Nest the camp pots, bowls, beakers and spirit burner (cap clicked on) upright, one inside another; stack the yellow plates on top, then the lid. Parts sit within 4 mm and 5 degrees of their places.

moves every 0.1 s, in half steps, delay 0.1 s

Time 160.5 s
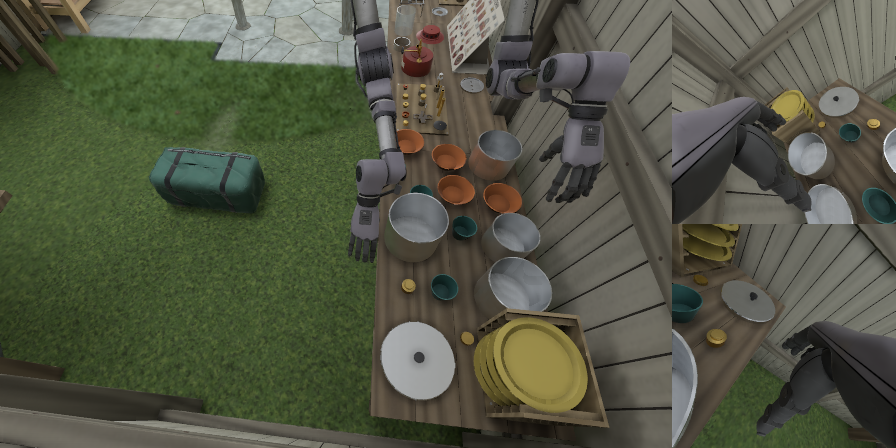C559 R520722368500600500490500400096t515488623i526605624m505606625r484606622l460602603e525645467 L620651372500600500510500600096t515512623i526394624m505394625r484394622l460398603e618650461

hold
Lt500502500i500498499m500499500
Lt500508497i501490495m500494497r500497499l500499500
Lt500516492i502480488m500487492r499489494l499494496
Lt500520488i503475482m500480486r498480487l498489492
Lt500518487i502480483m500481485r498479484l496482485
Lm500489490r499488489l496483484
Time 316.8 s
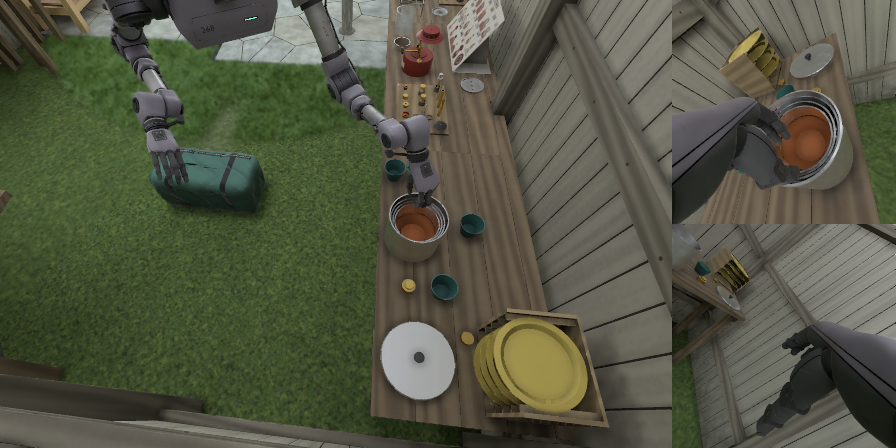C559 R375694412504583445558453434096t515488623i526605624m505606625r484606622l460602603e323656525 L558717411499600504459496591047t515484625i523422626m505422625r489460566l473463560e503678496

L490498598t500511500i501489500m500489500
L488512599498500500500t500512500i501489500m500490500
L489524594t500512500i501490500m500490500
L491536594498500500500t501511500i501490500m500489500
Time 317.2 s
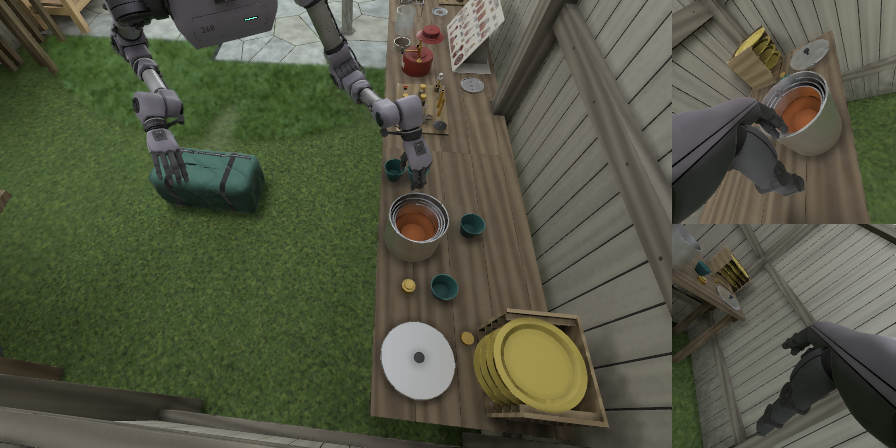C559 R375694412504583445558453434096t515488623i526605624m505606625r484606622l460602603e323656525 L556719431499600502459498591075t514498625i525408626m505408625r489460566l473463560e505681520

L493544590t501511499i501493500m500489500
L492552588498500500500t500508499i501494500m500491500
L491552584t500505499i500495500
L491552584i500496499
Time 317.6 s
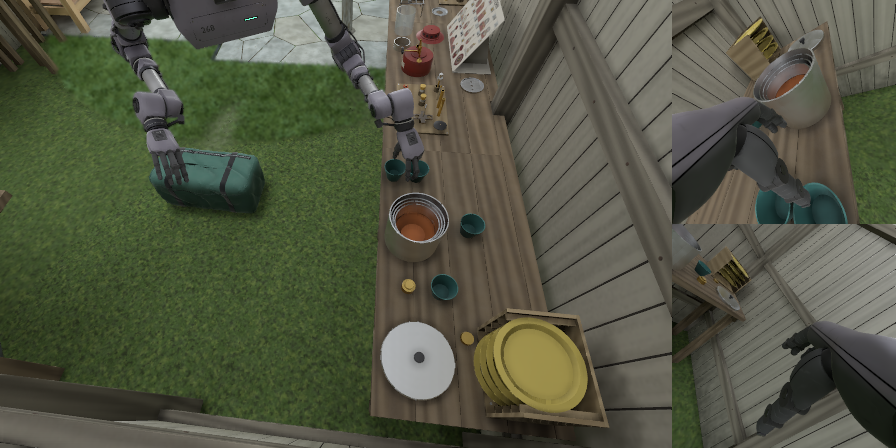C559 R375694412504583445558453434096t515488623i526605624m505606625r484606622l460602603e323656525 L554729449499600501459499591096t515510624i526398625m505396625r489460566l473463560e505677542

L494548575498500498500
L496536556
L496524538
L498512519
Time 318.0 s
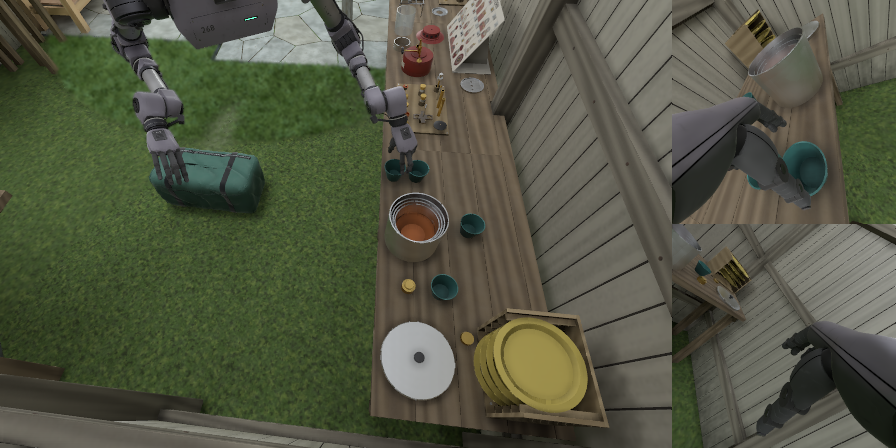C559 R375694412504583445558453434096t515488623i526605624m505606625r484606622l460602603e323656525 L553736462500600500459500591096t515510624i526398626m505396625r489460566l473463560e505673554

L500506508
hold
hold
hold
L500514500
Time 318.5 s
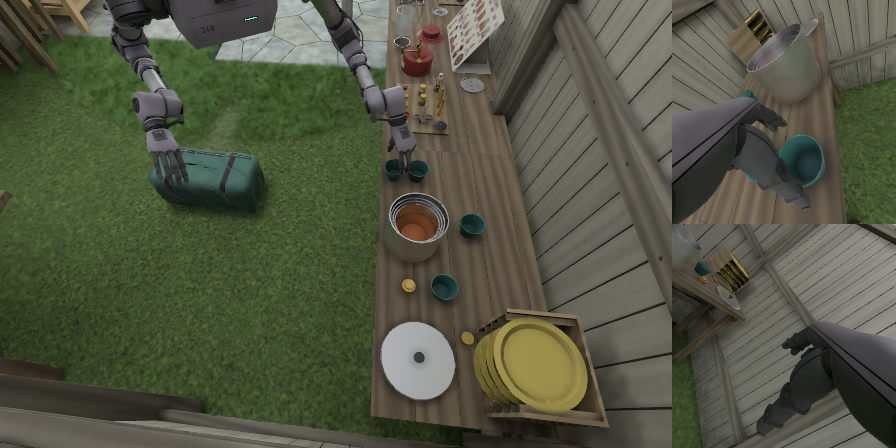C559 R375694412504583445558453434096t515488623i526606624m505606625r484606622l460602603e323656525 L553737463500600500459500591096t515510624i526398626m505396625r489460566l473463560e505673555

L498530502
L498538502
L498538500
L500534500
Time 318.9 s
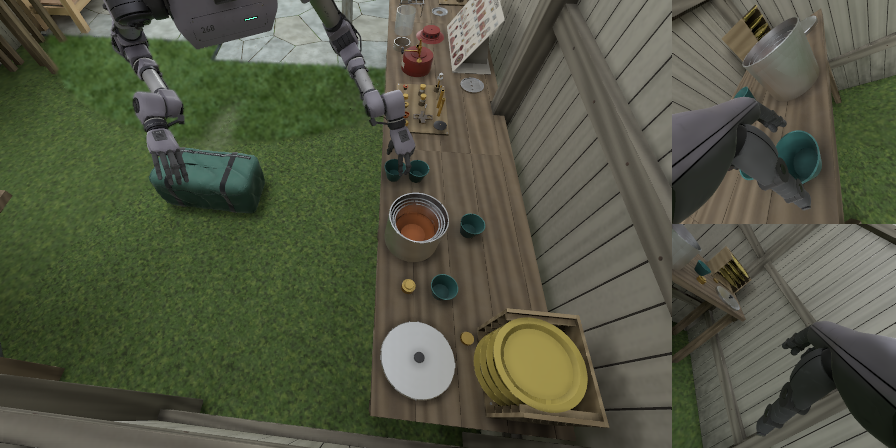C559 R375694412504583445558453434096t515488623i526606624m505606625r484606622l460602603e323656525 L553743464500600500459500591096t515510624i526398626m505396625r489460566l473463560e502675552

L500528500
L500516500
L500506500
hold
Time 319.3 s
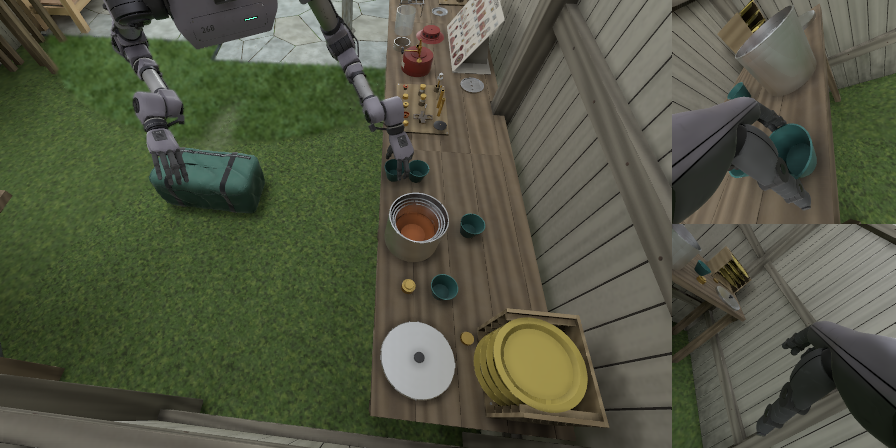C559 R375694412504583445558453434096t515488623i526605624m505606625r484606622l460602603e323656525 L553748463500600500459500591096t515510624i526398626m505396625r489460566l473463560e500677551

Lt500496501i500499500m500501500
Lt500493501i500503500m500505500
Lt500490501i499507500m500508500
Lt500490500i499509500m500510500
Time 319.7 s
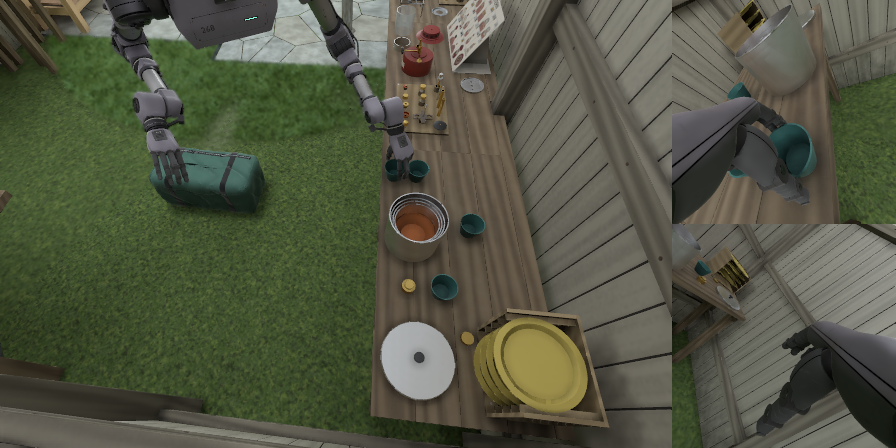C559 R375694412504583445558453434096t515488623i526606624m505606625r484606622l460602603e323656525 L553748463500600500459500591087t515503625i525402626m505401625r489460566l473463560e500677551

Lt500490500i499509500m500511500
Lt500494500m500511500
Lt500498500i500499500m500499500
Lt500492501i500501501m500501500r500500498l500499498
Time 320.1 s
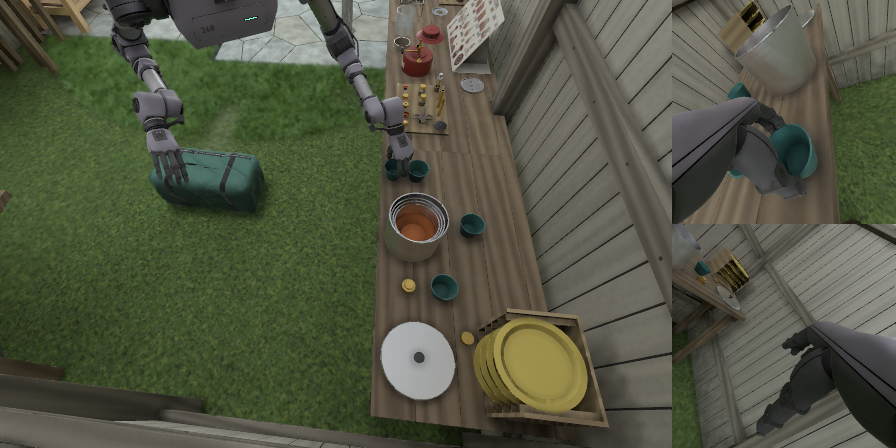C559 R375694412504583445558453434096t515488623i526605624m505606625r484606622l460602603e323656525 L553748463500600500459500591075t515499624i525408626m505409626r489460566l473463560e500677551

Lt501486501i500505501m500503500r500500497l500500497
Li500507501m500506500r500500497
Li499509500m500507499r500500497l500500498
Lr500500497l500500498
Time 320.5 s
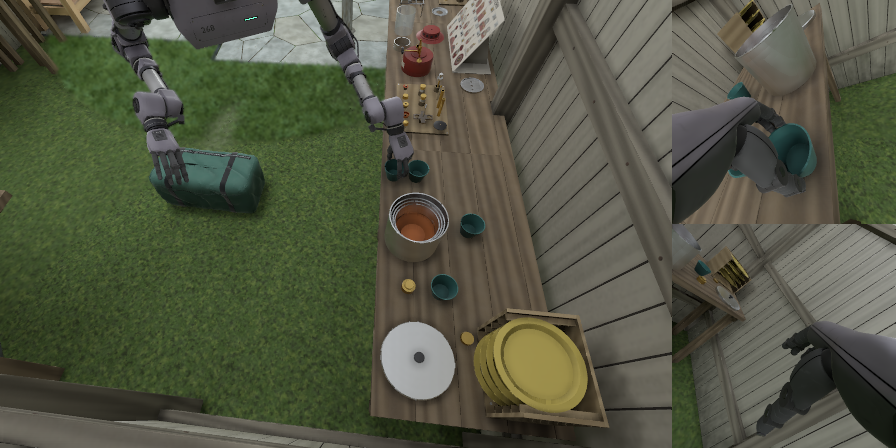C559 R375694412504583445558453434096t515488623i526606624m505606625r484606622l460602603e323656525 L553748463500600500459500591073t515496625i525407626m505408625r489460562l473463557e500677551

L500496500t500488500r500500497l500500498
L500478500i500506501m500506500r500500497l500500498
L502454500
L503428493t501488500r500499497l500499498
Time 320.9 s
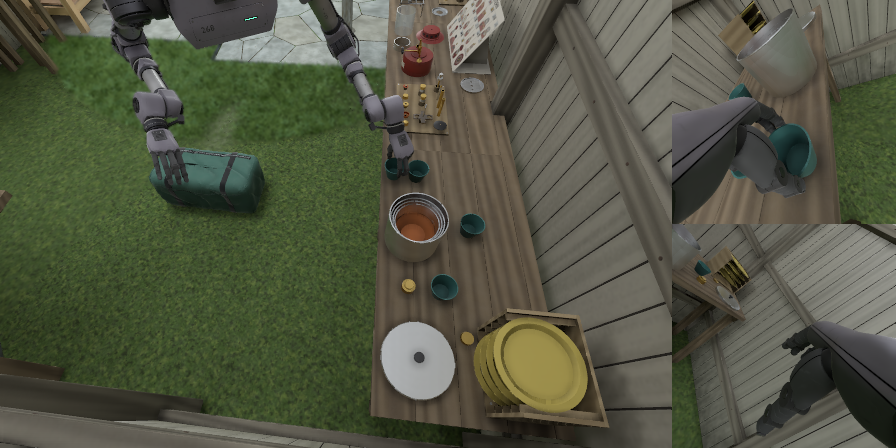C559 R375694412504583445558453434096t515488623i526605624m505606625r484606622l460602603e323656525 L553744463500600500459500591073t515496625i525408626m505408625r489460559l473462554e502675553

L503412483
L505410464
L507416447r500499499l500499498
L509424428
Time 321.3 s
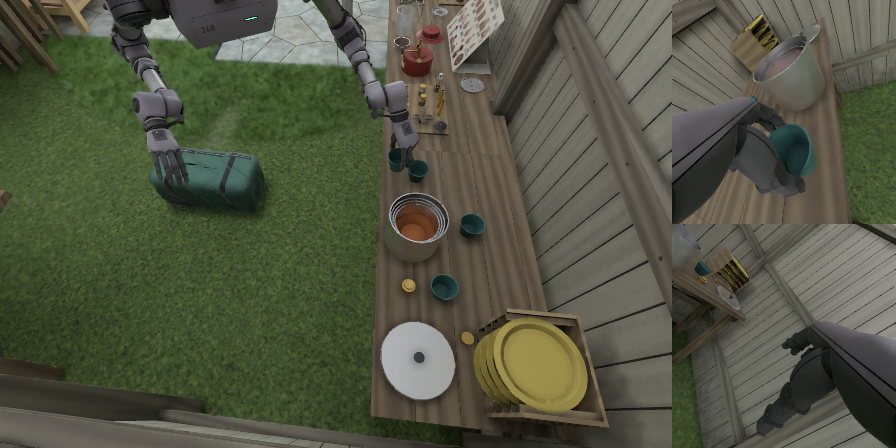C559 R375694412504583445558453434096t515488623i526605624m505606625r484606622l460602603e323656525 L554725457500600500459500591073t515496625i525408626m505408625r488458556l473461552e509672552

L511436418
L510444412
L512448412
L512448412
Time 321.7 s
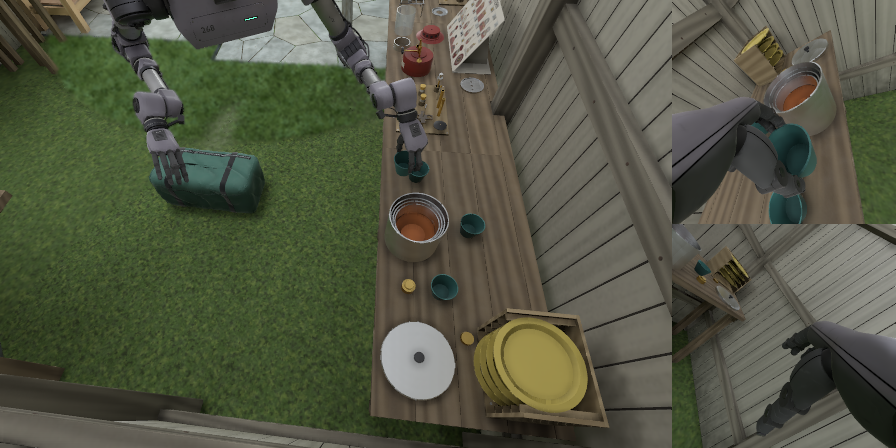C559 R375694412504583444558453434096t515488623i526606624m505606625r484606622l460602603e323656525 L556713439500600500459500591073t515496625i525408626m505408625r488458556l472461551e510677532

L511450410
L512458405
L512468403
L513482399
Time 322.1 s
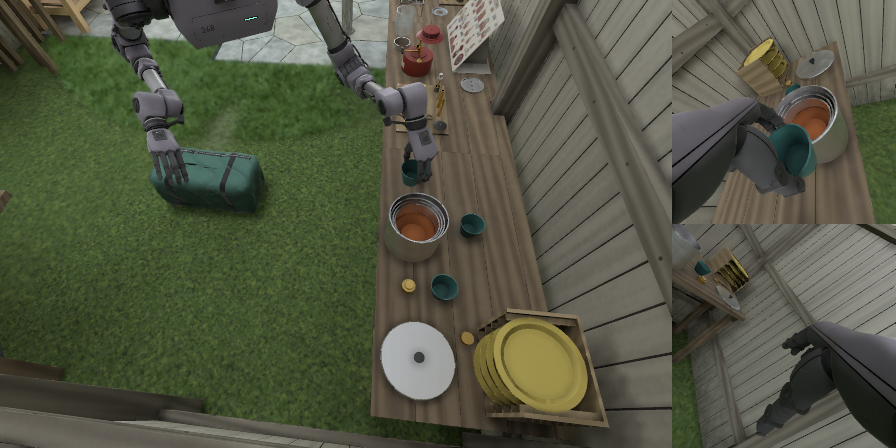C559 R375694412504583444558453434096t515488623i526605624m505606625r484606622l460602603e323656525 L559704419500600500459500591073t515496625i525408626m505408625r488458556l472461551e508678507

L513494399
L512508401
L511518410
L508522433
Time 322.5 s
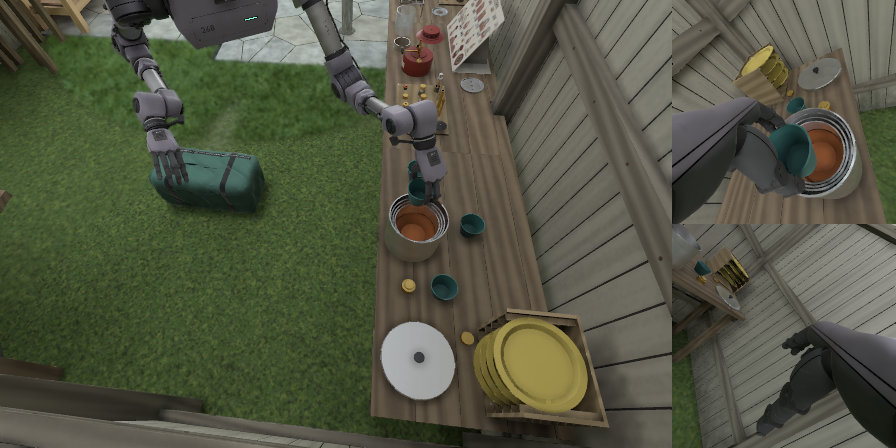C559 R375694412504583444558453434096t515488623i526605624m505606625r484606622l460602603e323656525 L561705399499600500459500591073t515496625i525408626m505408625r488458556l472461551e505672485

L507518456
L504512479
L502506491
hold
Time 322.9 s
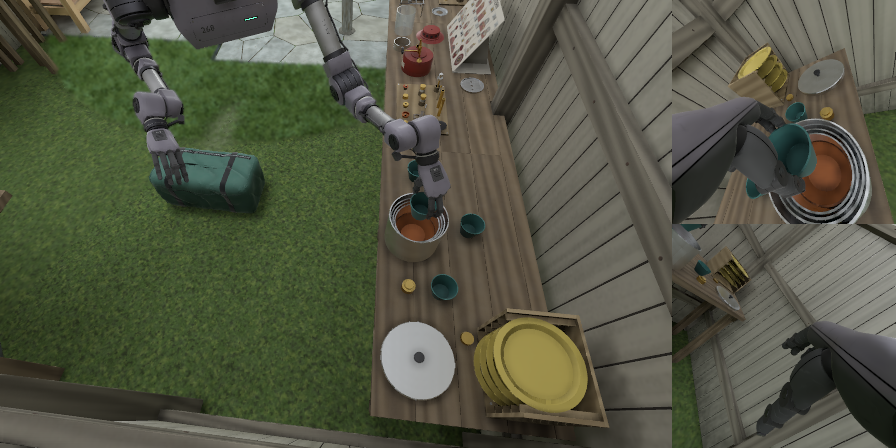C559 R375694412504583444558453434096t515488623i526606624m505606625r484606622l460602603e323656525 L562707392500600500459500591073t515496625i525408626m505408625r488458556l472461551e505668478

hold
hold
L500520502498500498500
L499542504497500497500
L497568505497500497500
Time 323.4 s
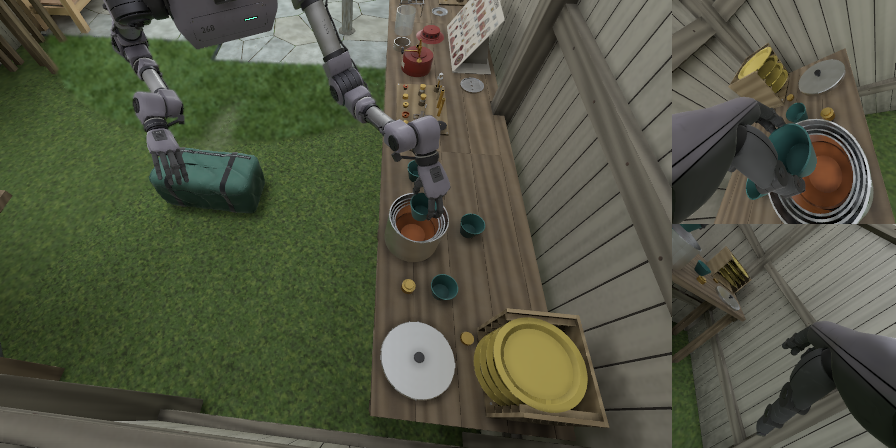C559 R375694411504583445558453434096t515488623i526606624m505606625r484606622l460602603e323656525 L562710392501600499459501591073t515496625i525408626m505408625r488458556l472461551e504670480

L498578500
L500584500
L500584500
L500572500
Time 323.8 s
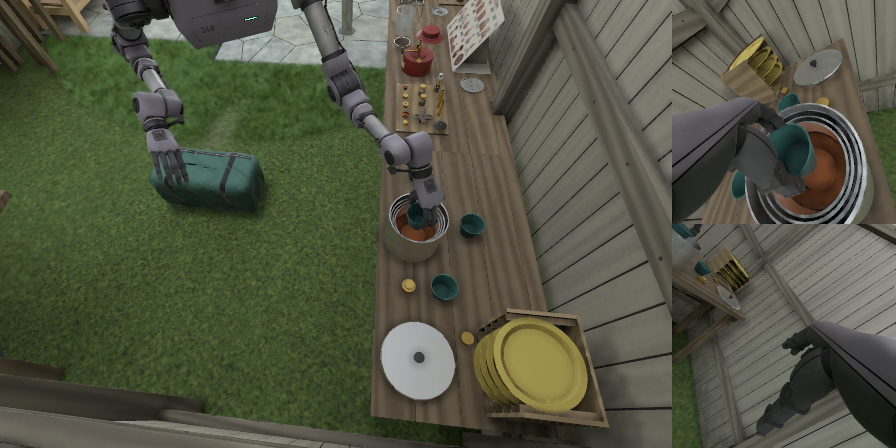C559 R375694412504583445558453434096t515488623i526606624m505606625r484606622l460602603e323656525 L562727393502600498459502591073t515496625i525408626m505408625r488458556l472461551e502669478

L502558500
L502542500t502488500r500499500l500499500
L500530500t502491500i500505500m500505500
L500516498t500497500i500502500m500502500r500500499
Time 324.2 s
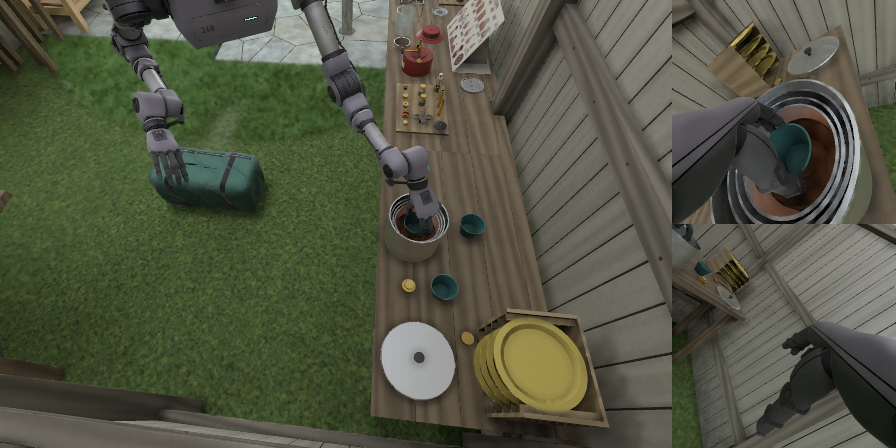C559 R375694412504583445558453434096t515488623i526605624m505606625r484606622l460602603e323656525 L562738393502600498459502591073t515496625i525408626m505408625r488457556l472460551e503667475

Lt499500500i500499500m500499500r500501500l500501500
L500500500t499500500
Lt499500500i500499500m500499500
Lt500501500i500499500m500499500
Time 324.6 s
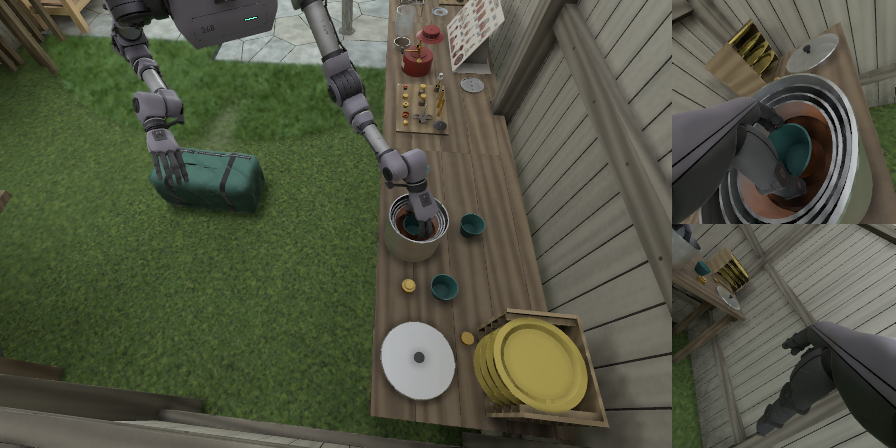C559 R375694412504583445558453434096t515488623i526605624m505606625r484606622l460602603e323656525 L562740393502600498459503591076t515498624i525406626m505407625r488458556l472461551e503667475

Lt500503500i500497500m500497500
Lt500508500i501494500m500494500r500501503l500501502
Lr500501505l500501505
Lr500501505l500502505
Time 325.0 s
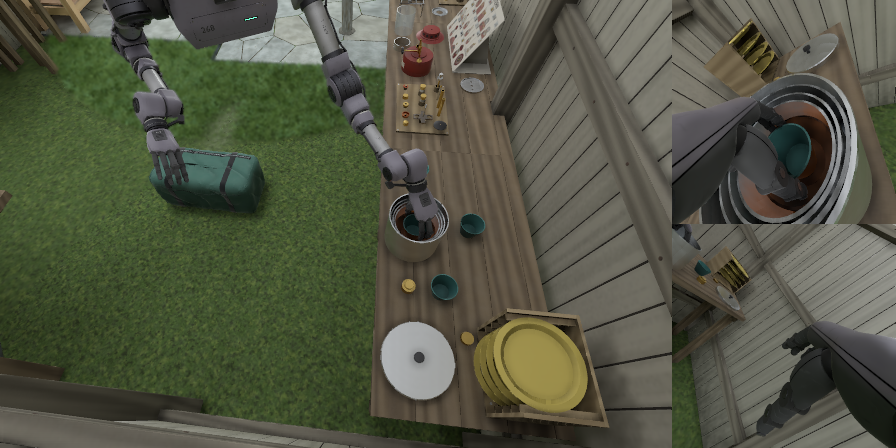C559 R375694412504583445558453434096t515488623i526606624m505606625r484606622l460602603e323656525 L562740393502600498459503591089t515505624i525400626m505401625r488459559l473462553e503667475

Li500501500r500501506l500501505
Li500502500r500501505l500500504
Lr500500504
hold
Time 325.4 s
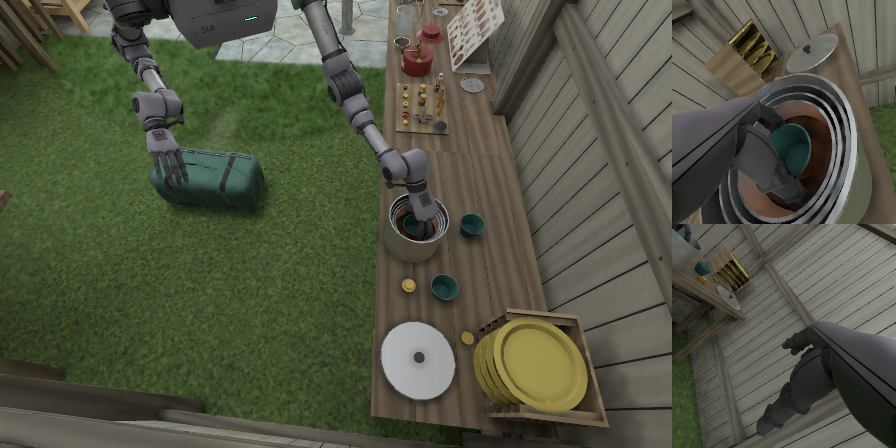C559 R375694412504583445558453434096t515488623i526605624m505606625r484606622l460602603e323656525 L562740393502600498459503591090t515506624i525401626m505400625r489460565l473462559e503667475

hold
L500476500
L500450500
L500424500
L501410504
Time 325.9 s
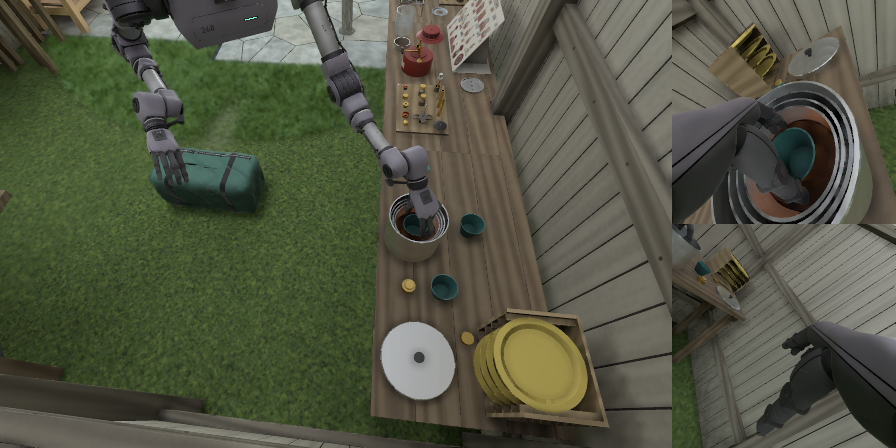C559 R375694412504583445558453434096t515488623i526605624m505606625r484606622l460602603e323656525 L562733393502600498459503591090t515506624i525401626m505400625r489460566l473462559e502669478

L505410523
L510426547t500501500i500498500m500498500
L516458576502500502500t501504499i500497500m500495500
L520486596i500496500
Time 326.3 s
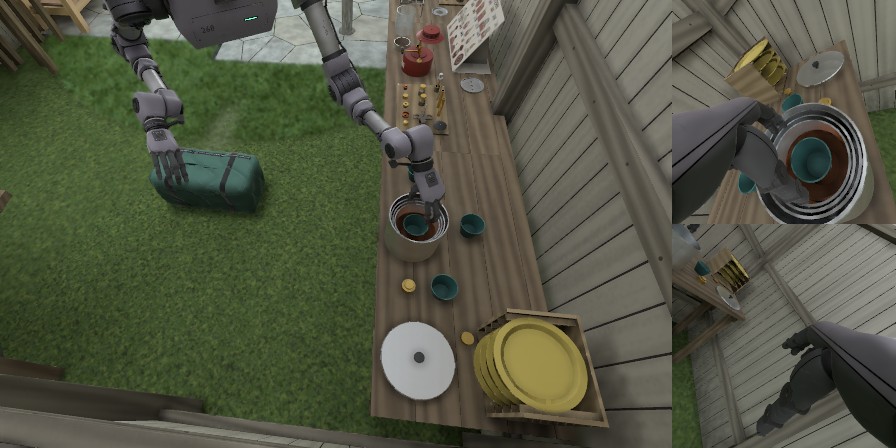C559 R375694412504583445558453434096t515488623i526605624m505606625r484606622l460602603e323656525 L563716399503600498458503591092t515507624i525400625m505399625r489460566l473462559e505674489

L520500604
L521504608500500502500i500499500
L520508604501500504500t500501500
L522512602
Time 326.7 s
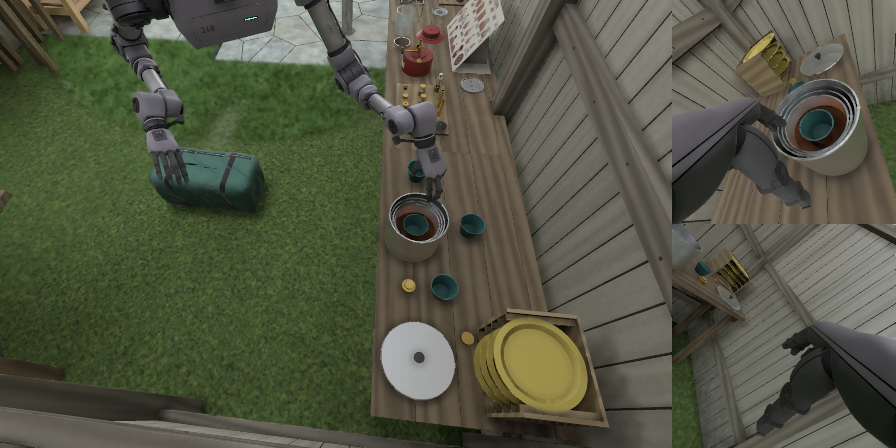C559 R375694412504583445558453434096t515488623i526605624m505606625r484606622l460602603e323656525 L567715421502600499458502591096t515510623i526397625m505396625r489460566l473462559e511677512

L519522600
L519534596
L518548594502500502500
L519556588
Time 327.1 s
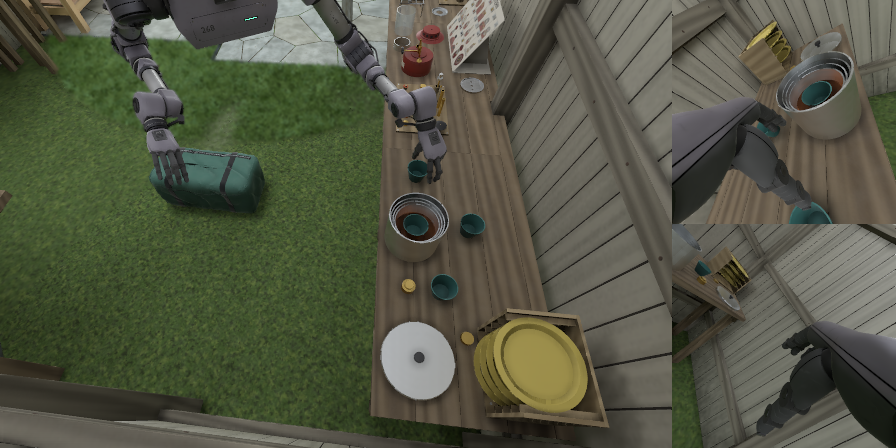C559 R375694412504583445558453434096t515488623i526605624m505606625r484606622l460602603e323655525 L571721442501600499459501591096t515511623i526397625m505396625r489460566l473462559e518672535

L517562578
L513564571
L509552551
L507536533
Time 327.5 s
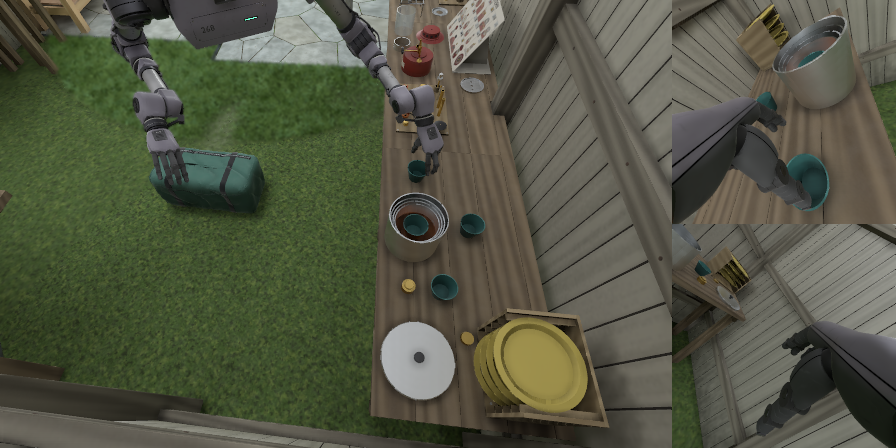C559 R375694412504583445558453434096t515488623i526605624m505606625r484606622l460602603e323656525 L574733458500600500458500591096t515511623i526397625m505396625r489460566l473462559e518669545

L504518518
L502508508
hold
L500502500
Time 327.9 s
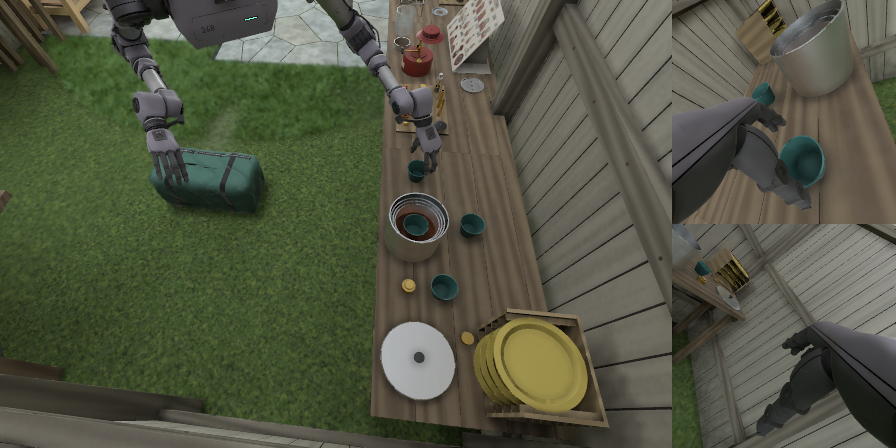C559 R375694412504583445558453434096t515488623i526605624m505606625r484606622l460602603e323656525 L575737462500600500459500591096t515511623i526397625m505396625r489460566l473462559e518669547

hold
hold
L500514498
L500530498500500502500
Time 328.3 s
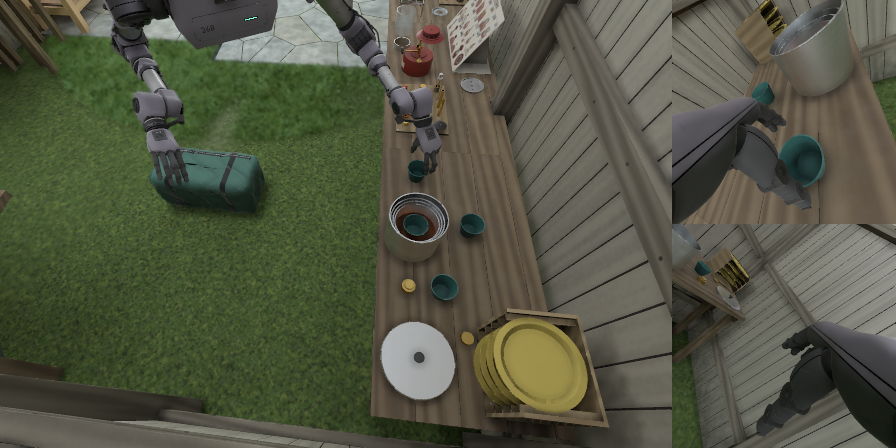C559 R375694412504583445558453434096t515488623i526606624m505606625r484606622l460602603e323656525 L575738462500600500459500591096t515511623i526397625m505396625r489460566l473462559e517669546

L498538498
L500536500
L500532500
L498528498
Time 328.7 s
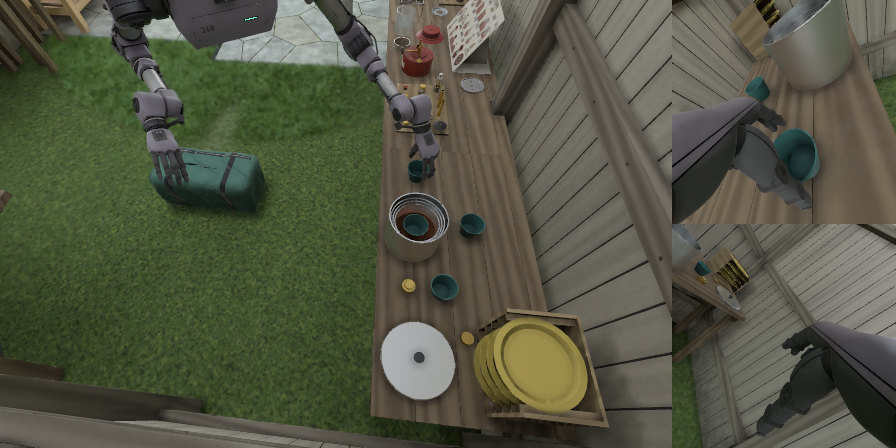C559 R375694412504583445558453434096t515488623i526605624m505606625r484606622l460602603e323656525 L575746461499600500459500591096t515511623i526396625m505396625r489460566l473462559e515672541

L498516500
hold
hold
Lt500495501i500502500m500502500
Lt500491501i500505500m500505500
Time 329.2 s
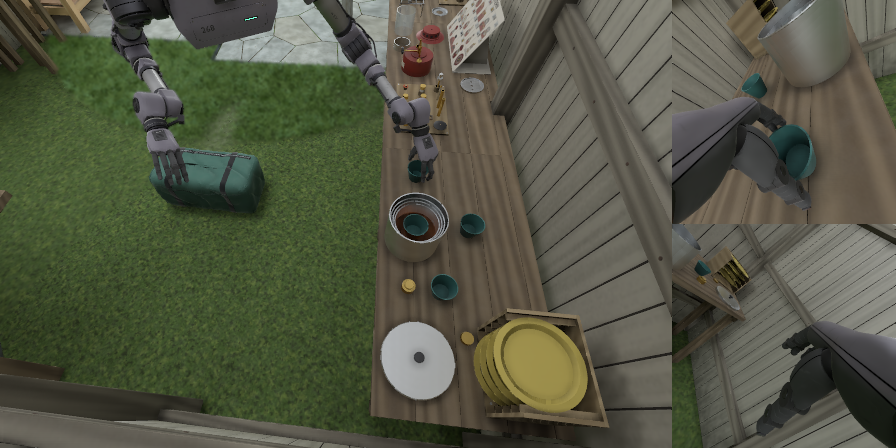C559 R375694412504583445558453434096t515488623i526606624m505606625r484606622l460602603e323656525 L575748461500600500459500591096t515511623i526397625m505396625r489460566l473462559e514673540

Lt500489501i499508500m500508500
Lt500489500i499509500m500510500
Lt500490500i499510500m500511500
Lt500501500i500500501m500511500
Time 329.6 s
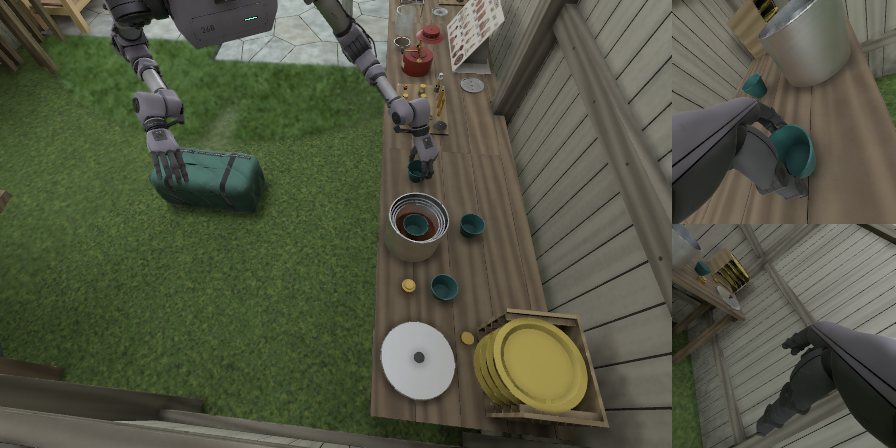C559 R375694412504583445558453434096t515488623i526605624m505606625r484606622l460602603e323656525 L575748461500600500458500591077t515498624i525406625m505406625r489460566l473462559e514673540

Lt500496500i500501500m500501500
Lt500488501i500503501r500500498l500500499
Lt500480500i499507500m500502500r500500497l500500497
Lt501483500i499508501m500506500r500500497
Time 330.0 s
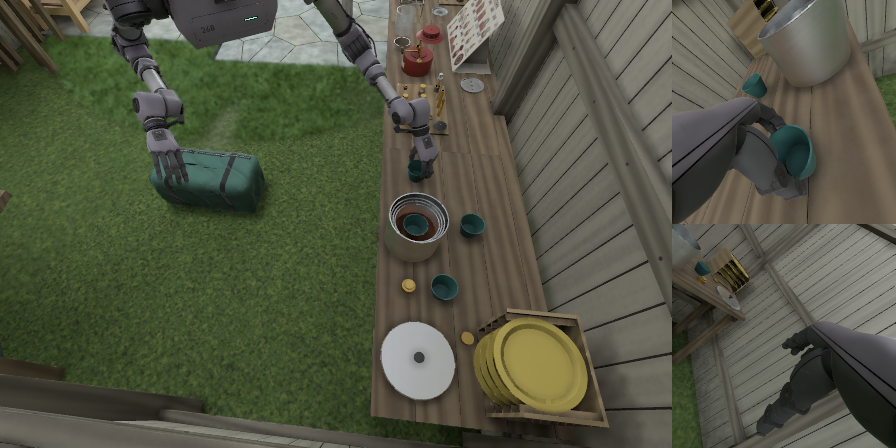C559 R375694412504583445558453434096t515488623i526606624m505606625r484606622l460602603e323656525 L575748461500600500458500591075t515496625i525406626m505406625r489460565l473462559e514673540

Lt501486500m500508500r500500497l500500498
Li499509501r500500497l500500498
L500496500r500500497l500500498
L502476500t502487500r500500497l500500498
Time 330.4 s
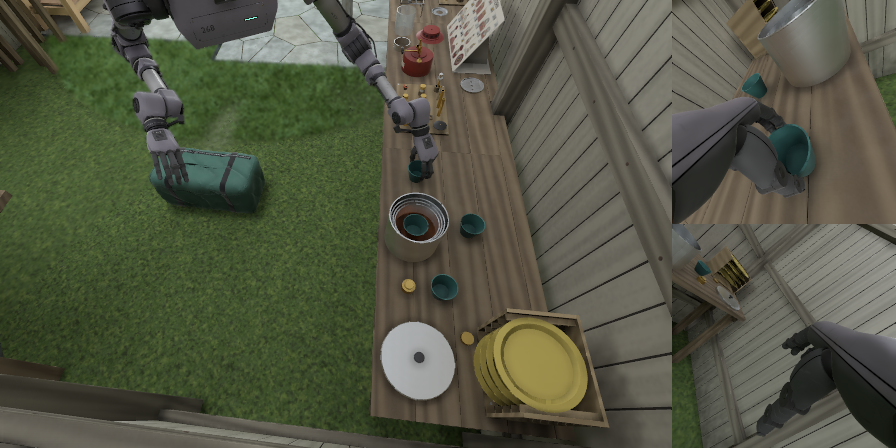C559 R375694412504583445558453434096t515488623i526605624m505606625r484606622l460602603e323656525 L575748461500600500458500591073t515495625i525407626m505407626r489460561l473462555e514673541

L501452496
L498428480r500499497l500499498
L491416459
L489418437
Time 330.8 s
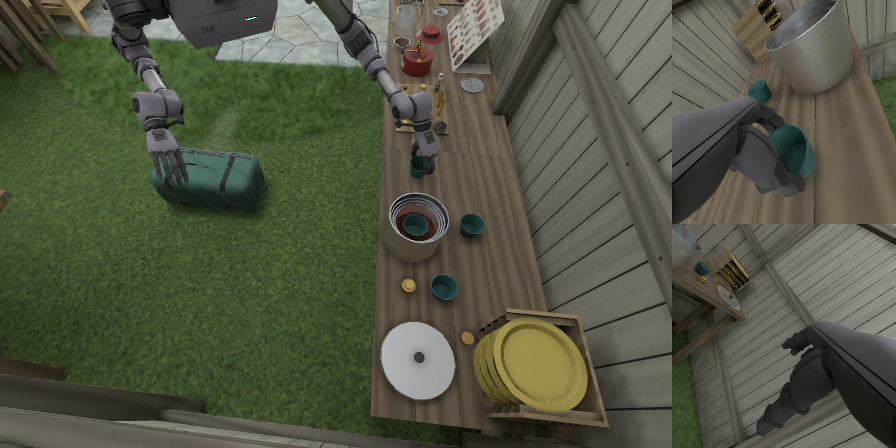C559 R375694412504583445558453434096t515488623i526606624m505606625r484606622l460602603e323656525 L574737459500600500458500591072t516495625i525408626m505408626r488459557l473462553e518670544

L485424419t501486500i499508500m500507499r500499499l500499498
L484430414
L483432412
L486430413
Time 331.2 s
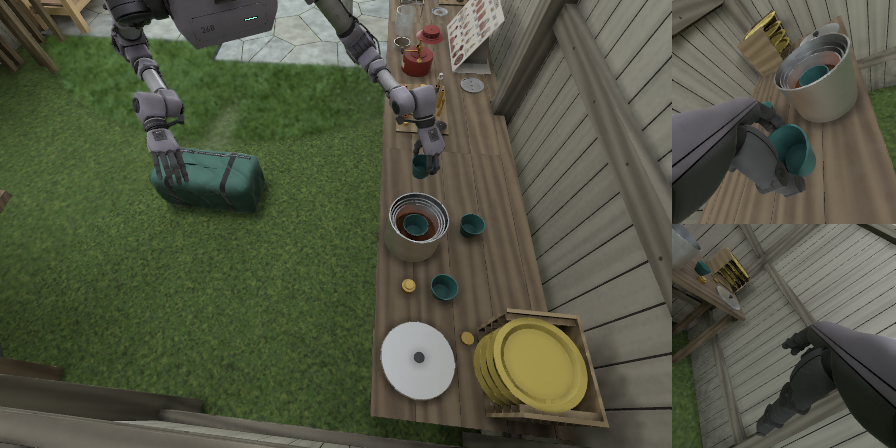C559 R375694412504583444558453434096t515488623i526605624m505606625r484606622l460602603e323656525 L571721442500600500458500591071t516495625i525409625m505408625r488458556l472461551e517673530

L484434415
L483438410
L481448404
L480464398
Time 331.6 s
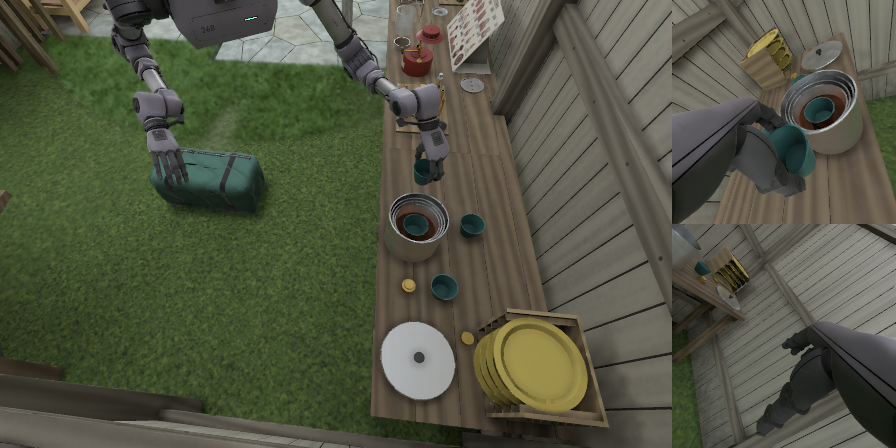C559 R375694412504583444558453434096t515488623i526605624m505606625r484606622l460602603e323656525 L568707424499600500458500591071t516495625i525409625m505408625r488458556l472461551e514675509

L479480394
L479498394
L481512402
L486518427
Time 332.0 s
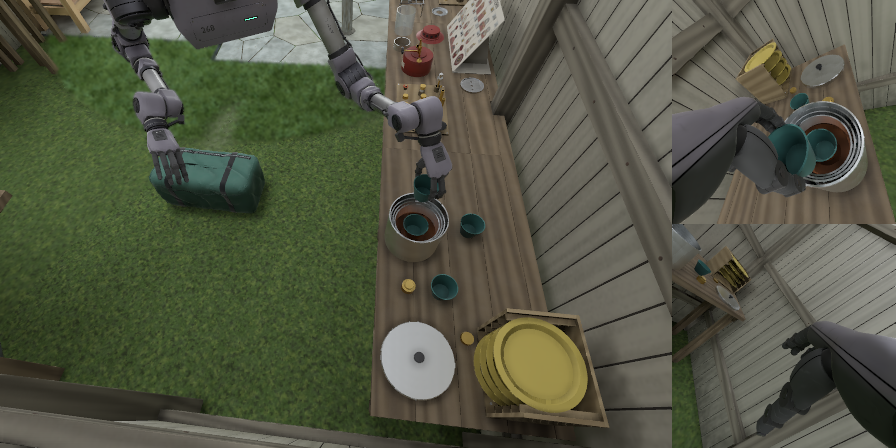C559 R375694411503583444558453434096t515488623i526606624m505606625r484606622l460602603e323656525 L564704402499600500458499591071t516495625i525409625m505408625r488458556l472461551e507671485

L490518453500500498500
L495512477
L498506492
L502502498
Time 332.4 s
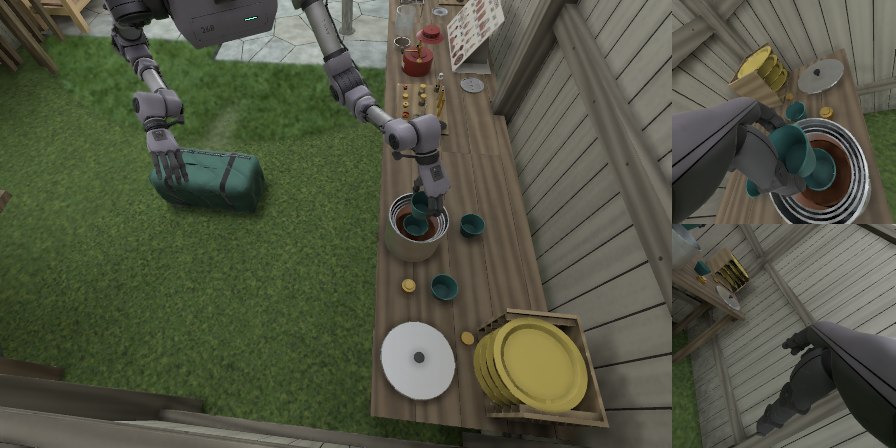C559 R375694412504583444558453434096t515488623i526605624m505606625r484606622l460602603e323656525 L562707393500600500459499591071t516495625i525409625m505408625r488458556l472461551e505668478

hold
hold
hold
L496514501499500494500
L494530501498500490500
